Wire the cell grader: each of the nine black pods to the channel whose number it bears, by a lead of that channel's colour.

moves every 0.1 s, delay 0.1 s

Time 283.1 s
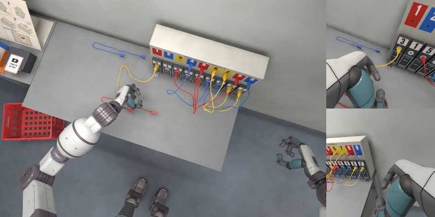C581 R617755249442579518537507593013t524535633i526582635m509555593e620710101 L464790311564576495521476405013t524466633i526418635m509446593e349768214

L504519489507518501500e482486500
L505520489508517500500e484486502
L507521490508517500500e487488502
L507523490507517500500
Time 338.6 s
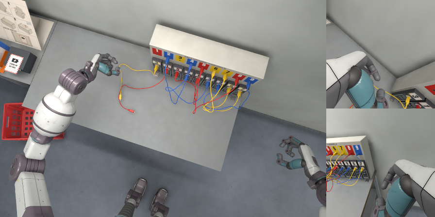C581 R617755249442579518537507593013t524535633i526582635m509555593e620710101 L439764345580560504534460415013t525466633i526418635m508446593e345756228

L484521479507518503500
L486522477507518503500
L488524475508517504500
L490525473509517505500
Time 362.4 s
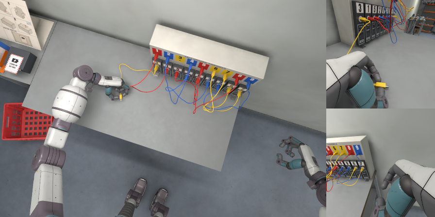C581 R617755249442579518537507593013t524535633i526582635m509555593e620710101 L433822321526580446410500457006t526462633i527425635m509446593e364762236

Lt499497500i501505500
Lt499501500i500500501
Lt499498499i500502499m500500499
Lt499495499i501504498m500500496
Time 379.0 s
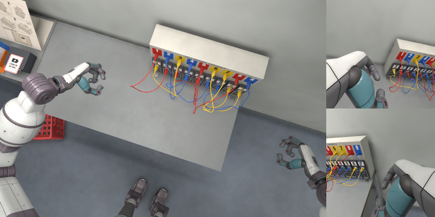C581 R617755249442579518537507593013t524535633i526582635m509555593e620710101 L429734315563574477489480403013t524465633i526418635m509446593e324736224

L477538495510510503500
L485538497508508502500
L493534499
L498526499
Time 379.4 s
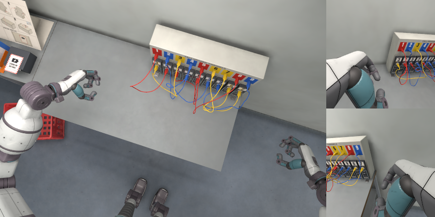C581 R617755249442579518537507593013t524535633i526582635m509555593e620710101 L420749313557579480476493403013t524465633i526418635m509446593e321743211

L500515500
hold
L500500500
hold
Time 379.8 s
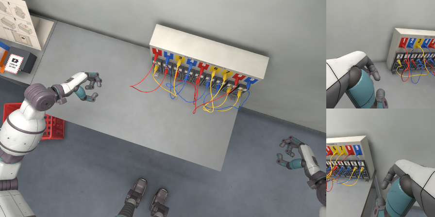C581 R617755249442579518537507593013t524535633i526582635m509555593e620710101 L420755314557579480476493403013t524465633i526418635m509446593e322746208

hold
hold
hold
hold
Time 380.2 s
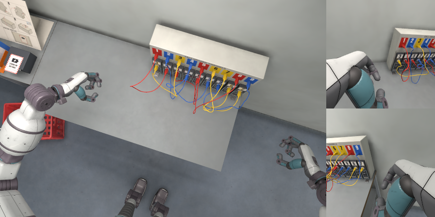C581 R617755249442579518537507593013t524535633i526582635m509555593e620710101 L420755313557580480476492403013t524465633i526418635m509446593e322746208

hold
hold
hold
hold
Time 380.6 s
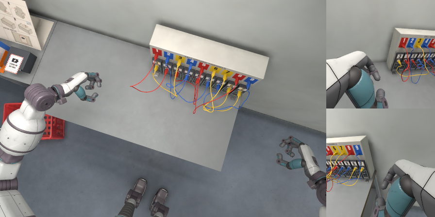C581 R617755249442579518537507593013t524535633i526582635m509555593e620710101 L420755313557580480476492403013t524465633i526418635m509446593e322746208

done
